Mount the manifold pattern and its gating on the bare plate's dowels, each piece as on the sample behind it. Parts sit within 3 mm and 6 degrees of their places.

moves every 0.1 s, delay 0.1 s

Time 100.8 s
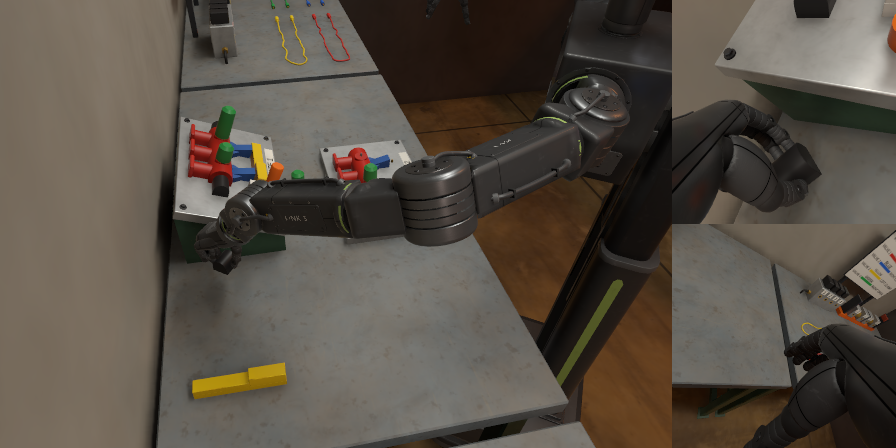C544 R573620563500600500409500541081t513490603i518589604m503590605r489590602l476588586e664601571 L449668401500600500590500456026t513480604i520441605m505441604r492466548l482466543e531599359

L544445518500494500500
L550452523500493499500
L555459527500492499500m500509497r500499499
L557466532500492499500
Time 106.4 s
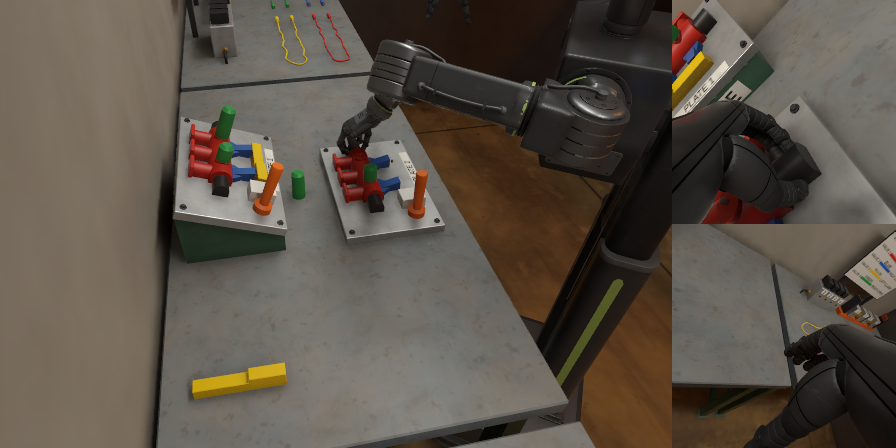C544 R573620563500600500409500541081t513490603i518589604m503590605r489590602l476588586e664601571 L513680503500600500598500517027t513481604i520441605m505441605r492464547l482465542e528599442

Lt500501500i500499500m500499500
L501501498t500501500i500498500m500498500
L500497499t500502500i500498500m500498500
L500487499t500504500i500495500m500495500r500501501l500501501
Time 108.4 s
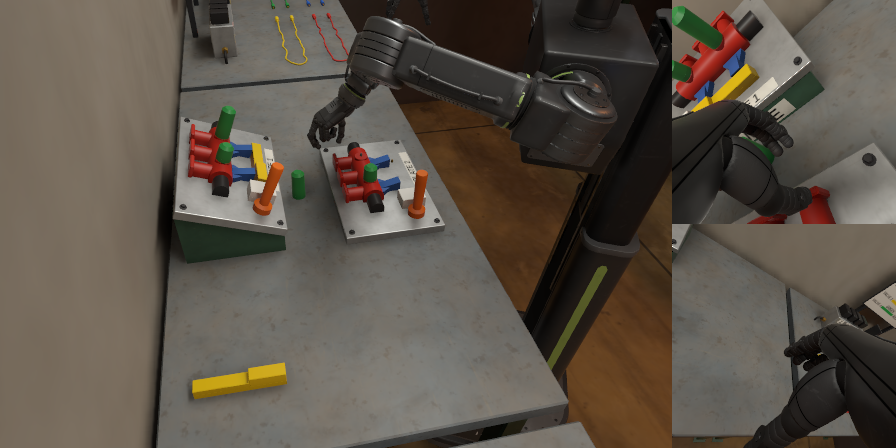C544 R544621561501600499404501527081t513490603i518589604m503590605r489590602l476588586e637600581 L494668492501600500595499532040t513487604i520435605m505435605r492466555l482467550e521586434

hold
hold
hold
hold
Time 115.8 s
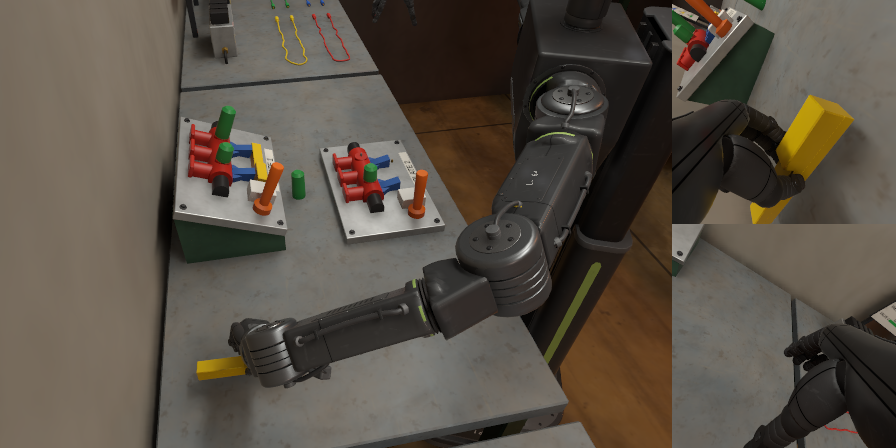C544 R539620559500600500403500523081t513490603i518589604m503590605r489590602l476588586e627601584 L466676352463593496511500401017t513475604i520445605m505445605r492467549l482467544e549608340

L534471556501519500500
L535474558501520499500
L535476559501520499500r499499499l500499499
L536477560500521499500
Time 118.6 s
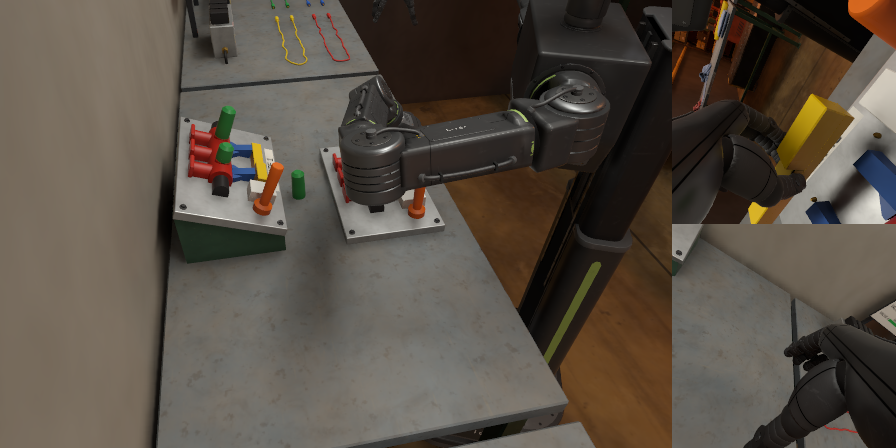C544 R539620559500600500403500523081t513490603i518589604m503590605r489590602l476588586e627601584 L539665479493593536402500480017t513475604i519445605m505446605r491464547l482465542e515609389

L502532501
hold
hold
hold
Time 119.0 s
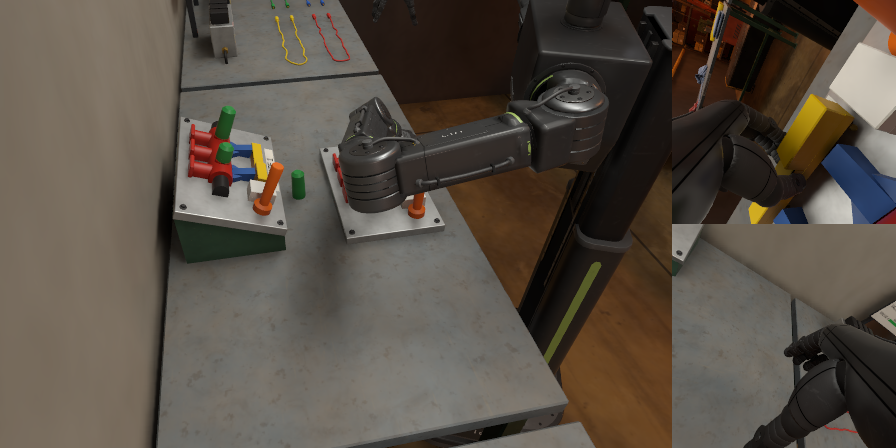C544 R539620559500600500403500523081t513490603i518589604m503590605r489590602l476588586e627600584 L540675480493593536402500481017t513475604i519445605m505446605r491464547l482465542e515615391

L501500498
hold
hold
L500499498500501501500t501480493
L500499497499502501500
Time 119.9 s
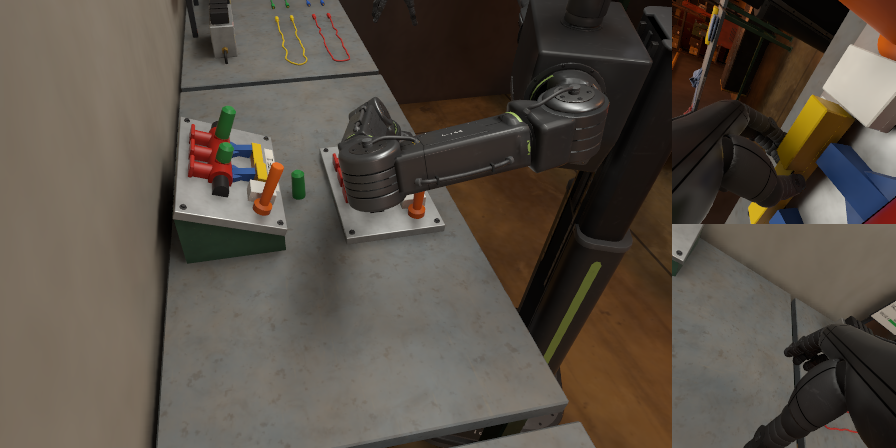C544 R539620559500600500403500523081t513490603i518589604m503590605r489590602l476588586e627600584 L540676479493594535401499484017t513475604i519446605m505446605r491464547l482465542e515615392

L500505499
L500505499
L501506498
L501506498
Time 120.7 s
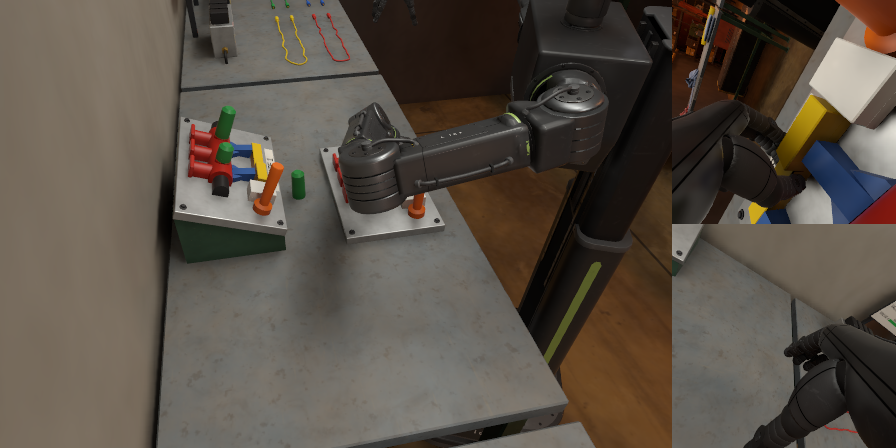C544 R539620559500600500403500523081t513490603i518589604m503590605r489590602l476588586e627600584 L539679479493594534401498485017t513475604i519446605m505446604r491464547l482465542e515616393

hold
L501503499t500489497i500505498m500505498
Lt501500500i500500501m500500501
Lt500501500i500499500m500499500
Lt500501500i500498500m500498500
L500500499t500501500i500498500m500498500
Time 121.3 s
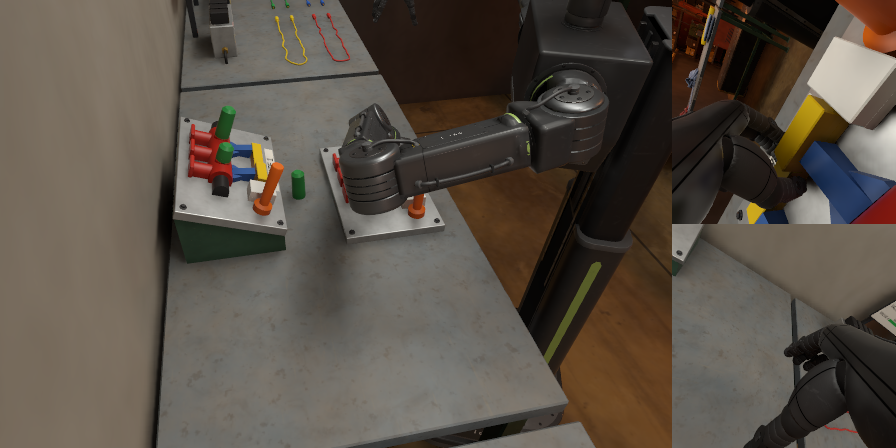C544 R539620559500600500403500523081t513490603i518589604m503590605r489590602l476588586e627600584 L540680479493594534401498485020t513478604i519445605m505445605r491464547l482465542e515617393

L500497499t500502500i500497500m500497500
L501485499t500505500i500494500m500496500r500501503l500501503
L500473499500499500500t500503500i500496500m500498500
L496462498499494500500t500507500i500493500m500493500r500503504l501502505e497475493
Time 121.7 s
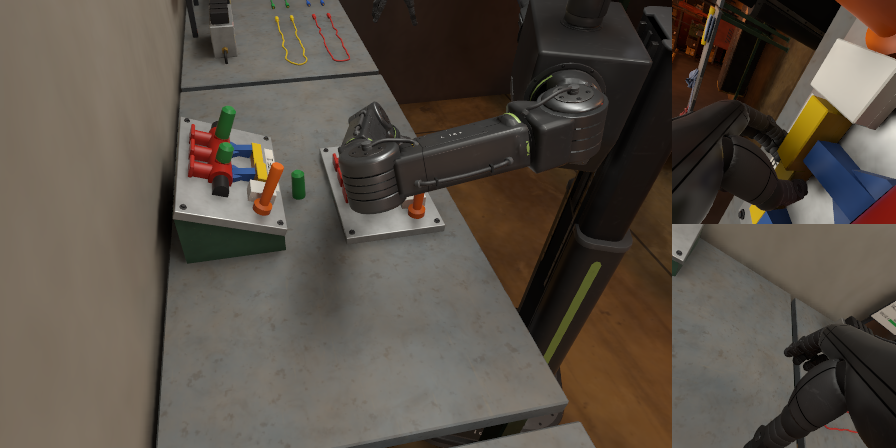C544 R539620559500600500403500523081t513490603i518589604m503590605r489590602l476588586e627600584 L539678479493594534401498485027t512481604i519441605m505442605r491465548l482466544e515616392

L489458497498488499500t500507500i500493500m500492500r500501505l500500503
L481460496497479499500l500500503
L474466495496472498500
L470474494496468498500r500500502
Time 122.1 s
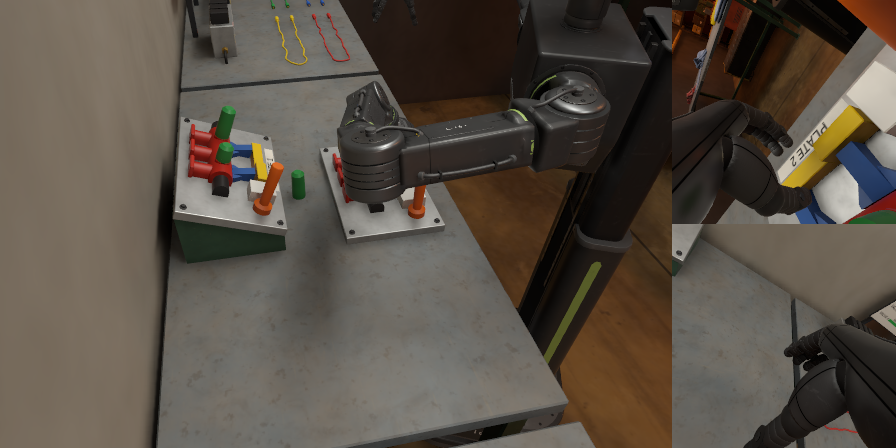C544 R539620559500600500403500523081t513490603i518589604m503590605r489590602l476588586e627601584 L535665478488595530405498470041t512488604i520433605m505434605r491466554l482466548e514608389

L468481494495466497500l500500501e504479484
L468486494496466496500e504480487
L467489495496466496500
L467492494496465496500l501501501
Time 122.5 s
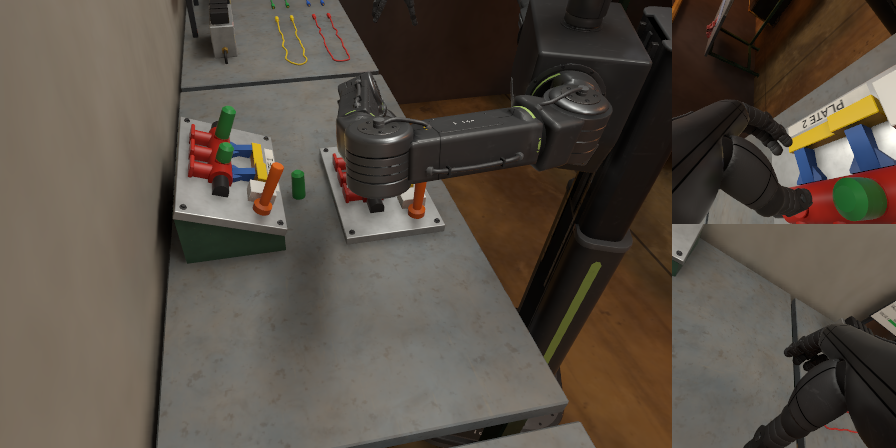C544 R539620559500600500403500523081t513490603i518589604m503590605r489590602l476588586e627601584 L524659476482596520422499437043t512488604i520433605m505433605r492466555l481466549e516601384

L467494494497465496500
L467496494497465495500
L466496494498466495500e503485495
L466498493498466495500
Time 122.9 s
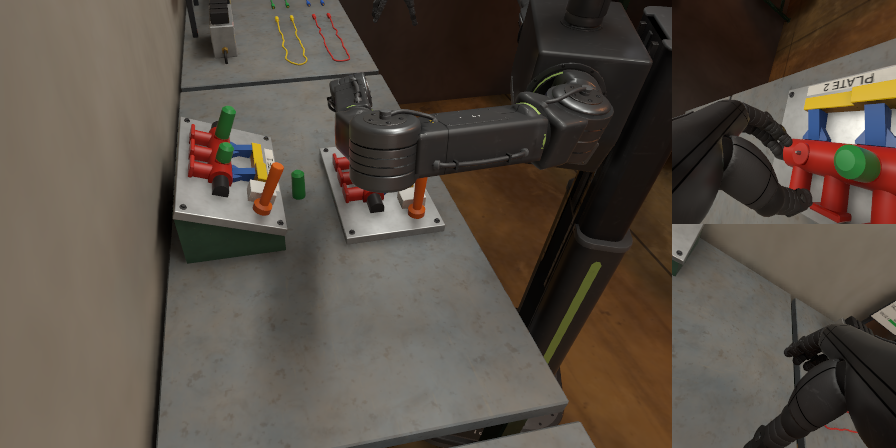C544 R539620559500600500403500523081t513490603i518589604m503590605r489590602l476588586e627600584 L513658475482598508452499412043t512488604i520433605m505433605r492466555l482467550e517596381

L466498494499465495500
L466499494500465495500
L466500494500465495500
L466502493500465495500e500490504
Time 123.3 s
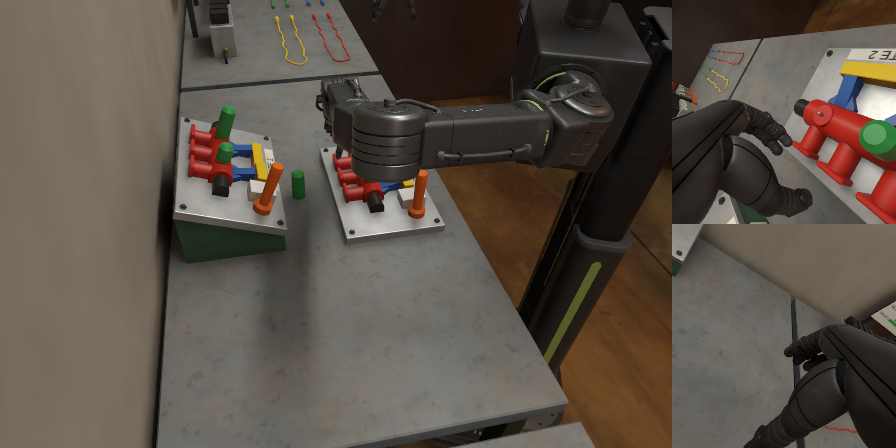C544 R539620559500600500403500523081t513490603i518589604m503590605r489590602l476588586e627601584 L502657473487599501489499401043t512488604i520433605m505433605r492466555l482467550e518592380

L466503493501466495500e499493506
L466504493502465495500e499495505
L467505493502465495500
L467507493502466495500
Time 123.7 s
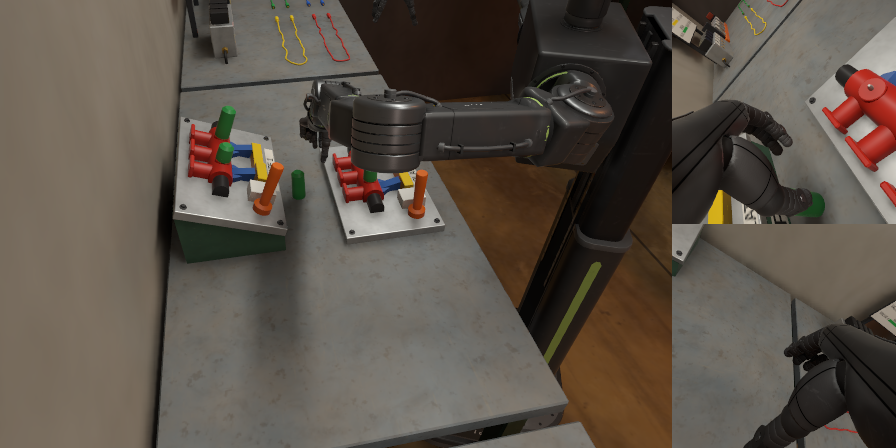C544 R539620559500600500403500523081t513490603i518589604m503590605r489590602l476588586e627601584 L491659471494600498528500404043t512488604i520433605m505433605r492466555l482467550e517590381

L469509493502468496500
L474513494503473497500
L480515495502479498500
L487512496502486499500
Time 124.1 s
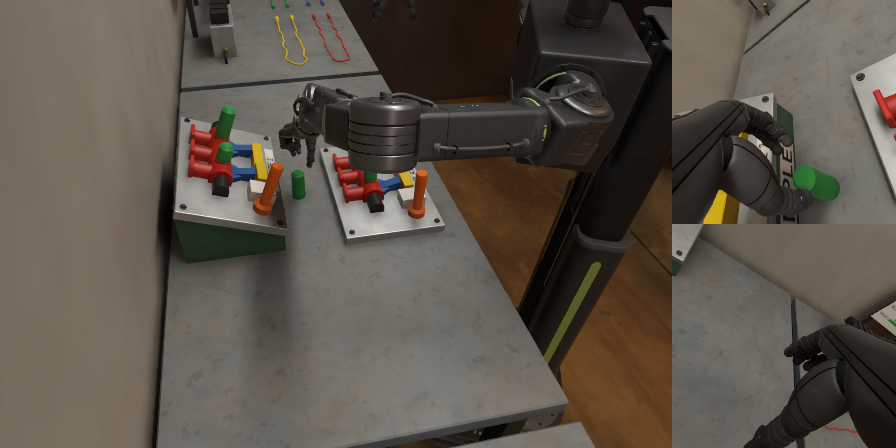C544 R539620559500600500403500523081t513490603i518589604m503590605r489590602l476588586e627601584 L481662469499600499558500419043t512488604i520433605m505433605r492466555l482467550e517591383

hold
hold
hold
hold
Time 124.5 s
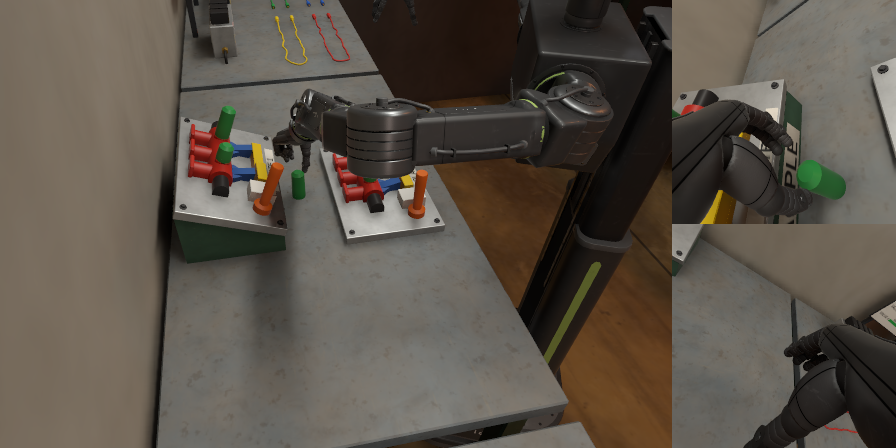C544 R539620559500600500403500523081t513490603i518589604m503590605r489590602l476588586e627601584 L479664469500600500566500425043t512488604i520433605m505433605r492466555l482467550e516594384

hold
hold
hold
L501499498
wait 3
L501505499
L502512500
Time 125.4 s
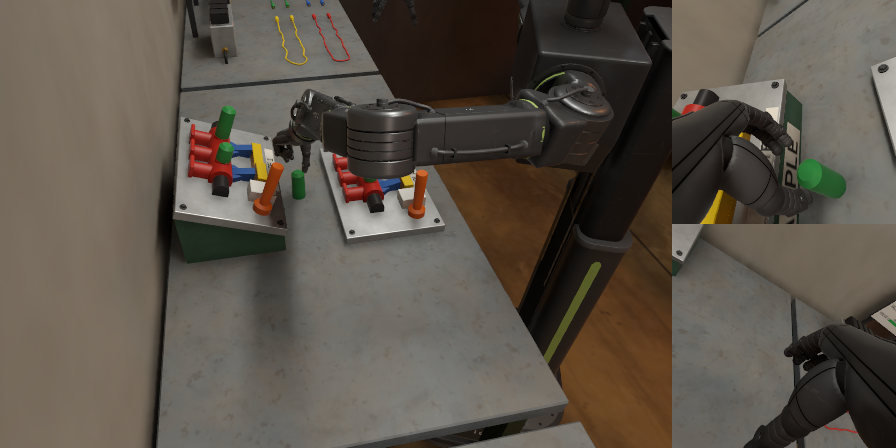C544 R539620559500600500403500523081t513490603i518589604m503590605r489590602l476588586e627601584 L479664468500600500566500425043t512488604i520433605m505433605r492466555l482467550e516594383

L502517500
L501520500e497510507
L501520499
L501519499t500497500i500503500m500502500
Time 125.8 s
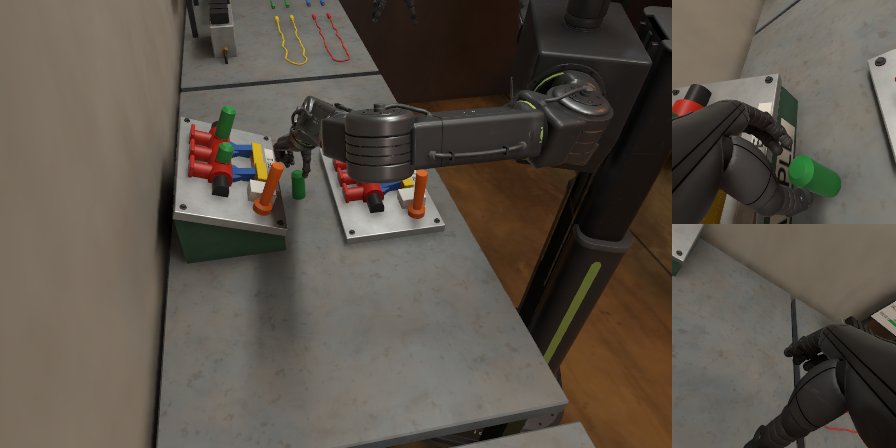C544 R539620559500600500403500523081t513490603i518589604m503590605r489590602l476588586e627601584 L479669468500600500566500425043t512488604i520433605m505433605r492466555l482467550e516597384

L501516499t500491500i500508500m500508500
L501513499t500488500i500512500m500511500
L501508499t500499500i500501500m500501500
Lt501493498i500503499m500502499r500500499l500500499
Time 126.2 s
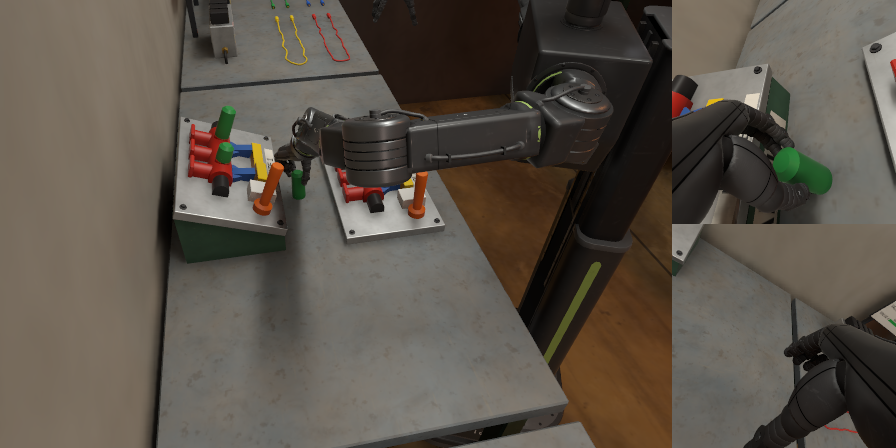C544 R539620559500600500403500523081t513490603i518589604m503590605r489590602l476588586e627600584 L479675469500600500566500425029t512481605i520440605m505440605r492466555l482467550e515600385

Lt501487496i500505498m500504498r500500497l500500498
Lt502482495i499509498m500509498
Li499509498l501500498
Lr500500498l501499498
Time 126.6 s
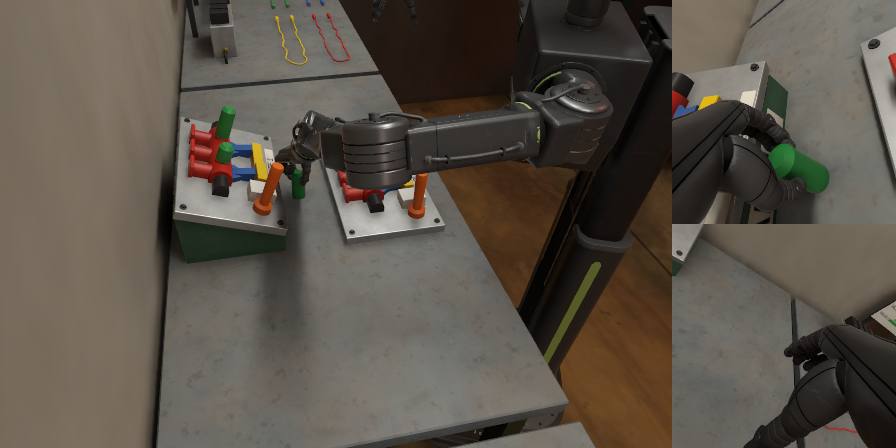C544 R539620559500600500403500523081t513490603i518589604m503590605r489590602l476588586e627600584 L479676469500600500566500424025t513478604i520441605m505441604r492466553l482467548e515600385

Lr500500498
Lr500500498l500500498
Lt501487497i499507499m499505498r500500498l500500498
Lt501490498i499506499m500504499r500500498
L502493499r500499498l500500498
L503482500m500504499r500499498l500499498
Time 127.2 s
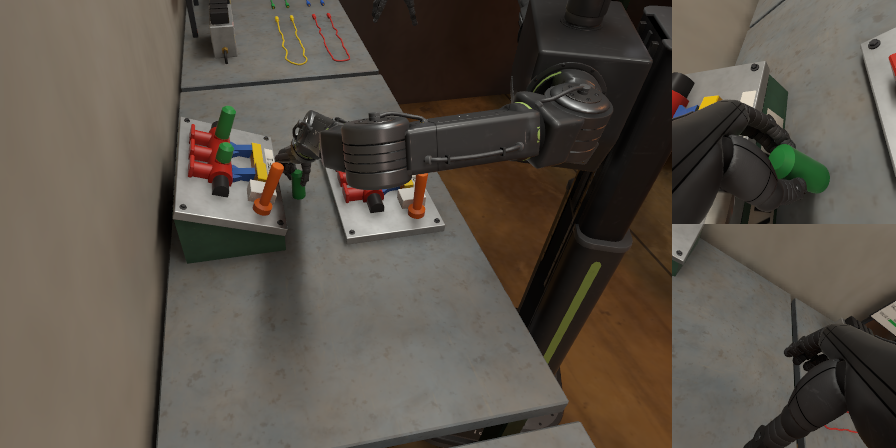C544 R539620559500600500403500523081t513490603i518589604m503590605r489590602l476588586e627600584 L479676469500600500566500425025t513479604i520441605m505442605r492466550l482466545e515600385

L511469505
L522461511e501478502
L535459518t501488497m500505498r500499499l500499499e501475505
L545461523t501487497i499507499m500506498
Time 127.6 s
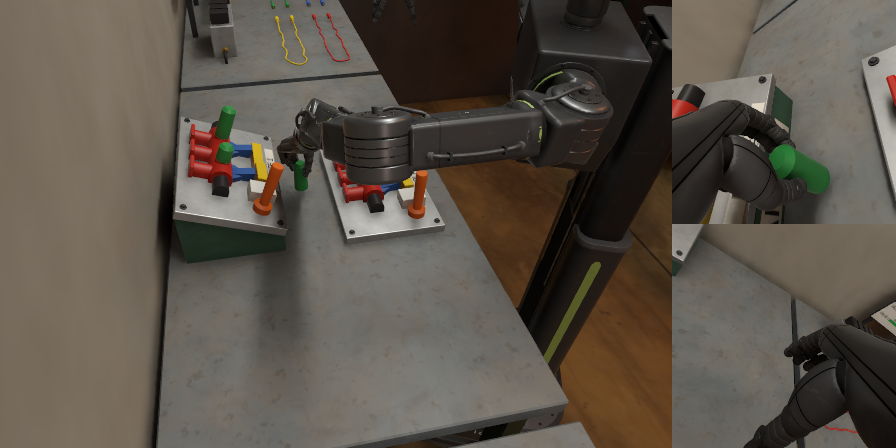C544 R539620559500600500403500523081t513490603i518589604m503590605r489590602l476588586e627600584 L482668470500600500566500425025t512479604i520441605m505441605r492466548l482466543e516596384

L551466527t502485496i499508498m500507498
L555472529t502484496r499499500
L556480530t502483495i499510497m500508497
L556488529e496492533
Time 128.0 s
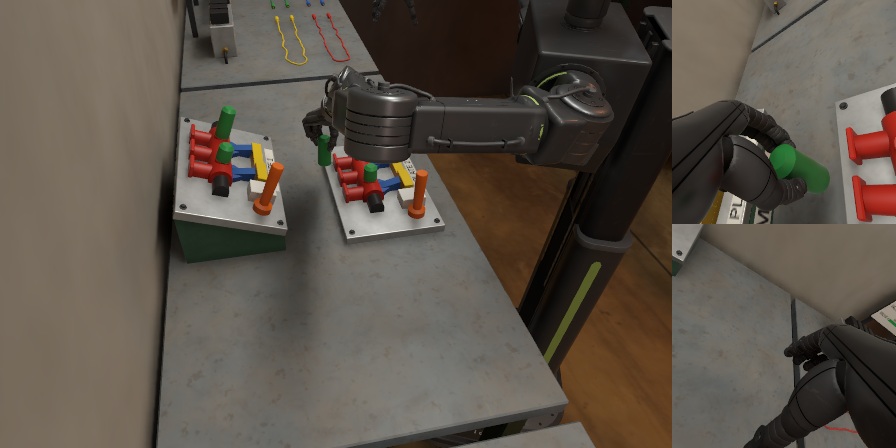C544 R539620559500600500403500523081t513490603i518589604m503590605r489590602l476588586e627601584 L497657478500600500566500425024t513478604i520441605m505442605r492465547l482465542e515590388

L549498525
L539508519
L526513512
hold
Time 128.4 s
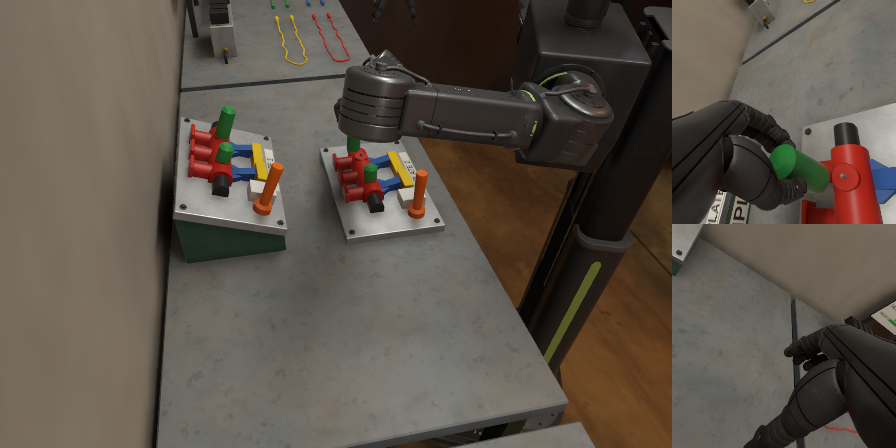C544 R539620559500600500403500523081t513490603i518589604m503590605r489590602l476588586e627601584 L513655487500600500566500425024t513478604i520442605m505442604r491464547l482465542e514588398

hold
hold
hold
hold
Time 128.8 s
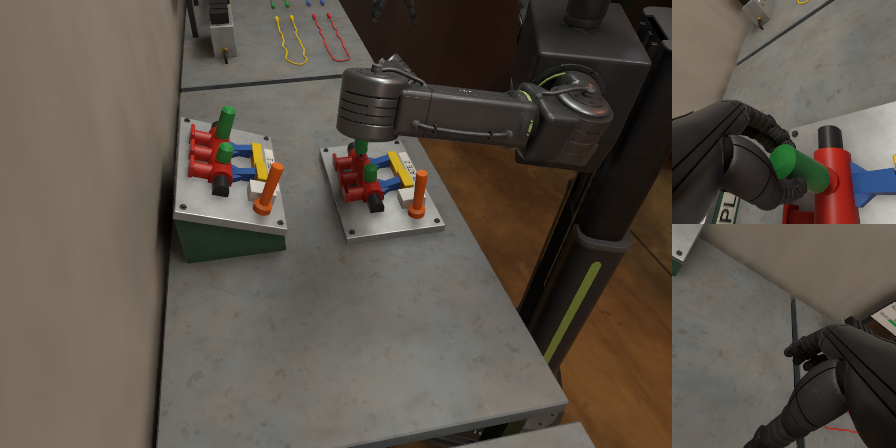C544 R539620559500600500403500523081t513490603i518589604m503590605r489590602l476588586e626601584 L516658489500600500566500425024t513478604i520442605m505442604r491464547l482465542e514590400

L501500500
L502502500
L502503500
L501504499
L501505499
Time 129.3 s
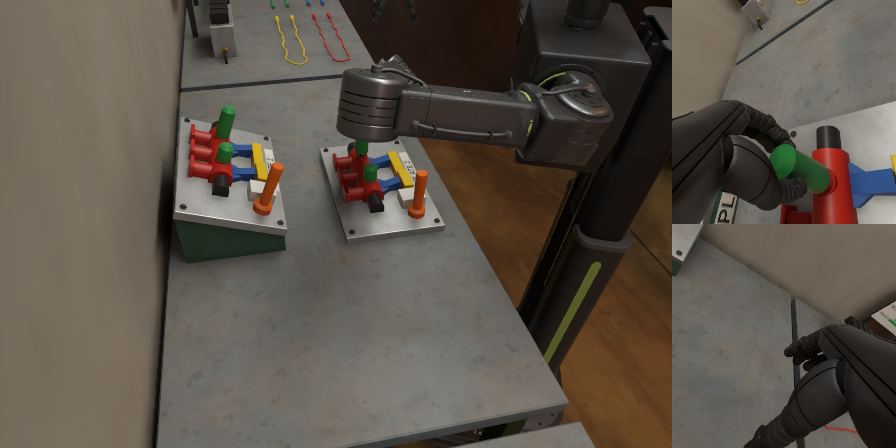C544 R539620559500600500403500523081t513490603i518589604m503590605r489590602l476588586e627601584 L516658489500600500566500425024t513478604i520442605m505442604r491464547l482465542e513591401

L501505499
L501505499
L501505499
L501505499
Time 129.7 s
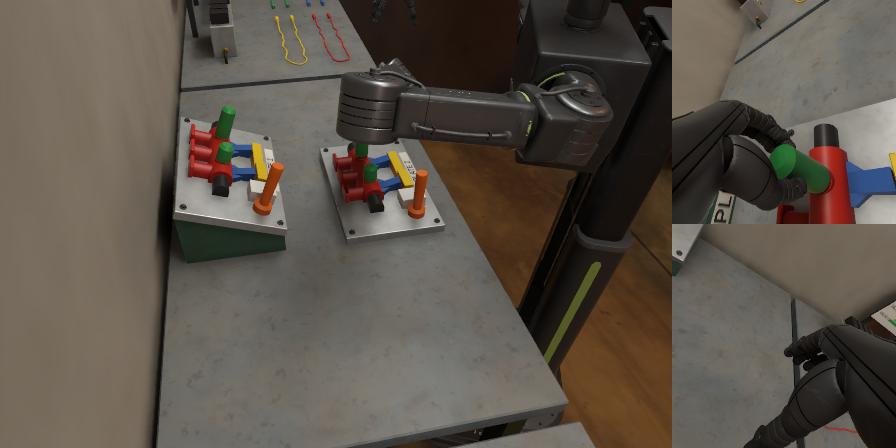C544 R539620559500600500403500523081t513490603i518589604m503590605r489590602l476588586e627601584 L516660489500600500566500425024t513478604i520442605m505442604r491464547l482465542e513592401

L501505499
L501504499
hold
hold
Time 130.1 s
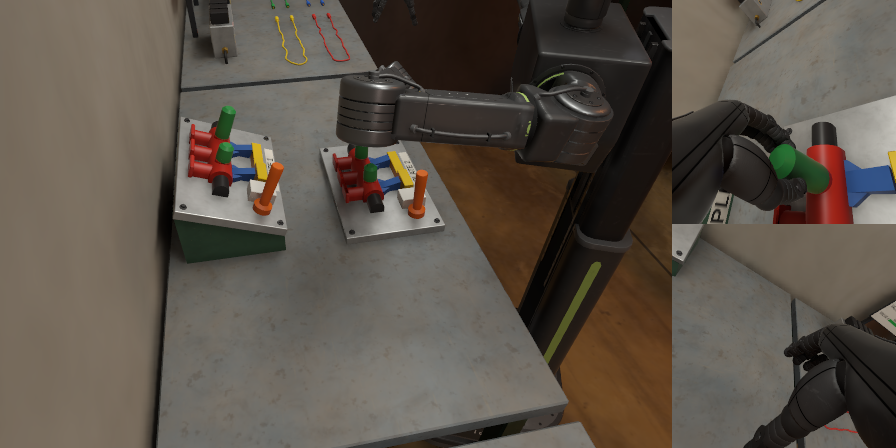C544 R539620559500600500403500523081t513490603i518589604m503590605r489590602l476588586e627601584 L516662489500600500566500425024t513478604i520442605m505442604r491464547l482465542e513593401

L501502499
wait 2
L501503499t501491498i499504499m500504499
Lt500499500i500500501m500501500
Lt500501500i500499500m500499500
L501502499t500501500i500498500m500498500
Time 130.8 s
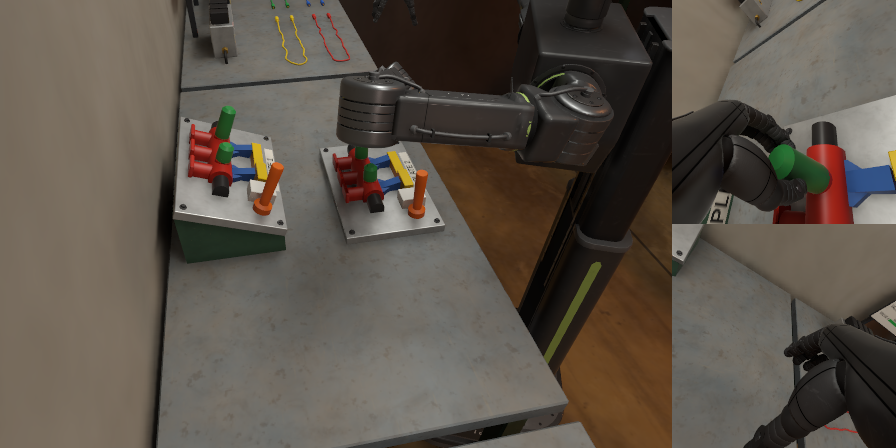C544 R539620559500600500403500523081t513490603i518589604m503590605r489590602l476588586e627601584 L516662489500600500566500425025t512479604i520441605m505442604r491464547l482465542e513594401

L501500499t500502500m500498500
L501497498t500502500i500497500m500497500
L501489498t501504500m500496500
L501480499i500498500m500497500r500500501l500500501
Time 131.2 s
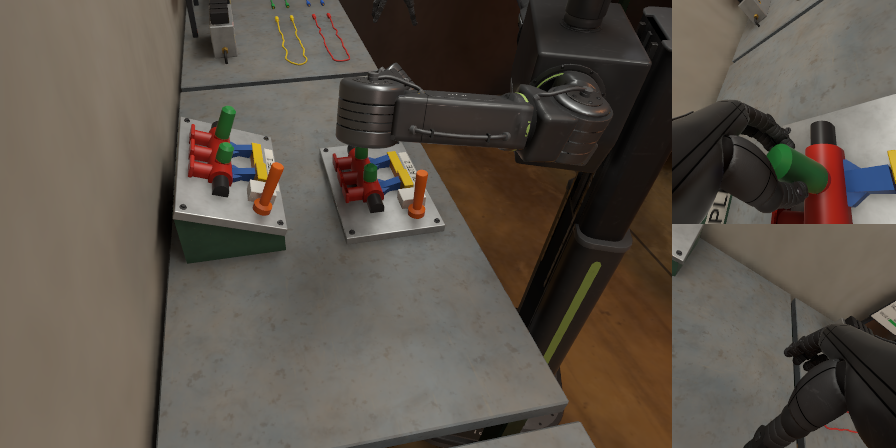C544 R539620559500600500403500523081t513490603i518589604m503590605r489590602l476588586e627601584 L516662489500600500566500425030t512482604i520439605m505440604r491464547l482465542e513594401

L501473499i500498500l500501503e503479498
L503470498t500502500m500499501r500502505l501502505
L510468490m500499501r500501503l500501503
L520468481i500499500r501502504l501502503
